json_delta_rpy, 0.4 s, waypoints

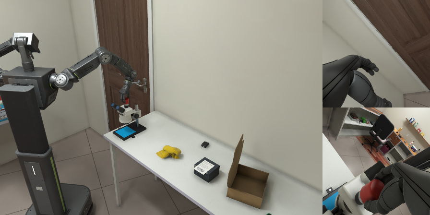R 302 -551 287, 0 1 -100, -93 37 0, 37, tips 12 14 104, 20 64 105, 5 64 105, -8 35 48, -18 35 43. L 502 232 551, 33 -7 -94, -93 16 -34, 64, tips 12 -1 105, 20 -78 105, 5 -78 106, -8 -33 55, -18 -33 49. Base. Camera -1392 -1048 1156, 87 12 -47, 13 -99 0

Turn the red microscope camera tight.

{"right": {"position": {"x": -0.1, "y": -0.1, "z": 0.2}, "rotation": {"roll": 0.1, "pitch": -0.6, "yaw": 34.5}, "grip": 0.54, "thumb": {"thumb_x": 0.0, "thumb_y": -2.9, "thumb_z": 0.0}, "index": {"index_x": 0.2, "index_y": 3.1, "index_z": 0.1}, "middle": {"middle_x": 0.0, "middle_y": 3.2, "middle_z": 0.0}, "ring": {"ring_x": -0.1, "ring_y": -0.6, "ring_z": -0.1}, "little": {"little_x": 0.1, "little_y": 0.0, "little_z": 1.4}}, "left": {"position": {"x": 0.1, "y": -0.6, "z": 0.0}, "thumb": {"thumb_x": 0.0, "thumb_y": 0.1, "thumb_z": 0.0}, "index": {"index_x": 0.0, "index_y": 0.3, "index_z": 0.0}, "middle": {"middle_x": 0.0, "middle_y": -0.2, "middle_z": 0.0}, "little": {"little_x": 0.3, "little_y": 0.0, "little_z": 0.1}}, "base": {"forward": 0.0, "left": -0.1, "turn_left": 0.0}}
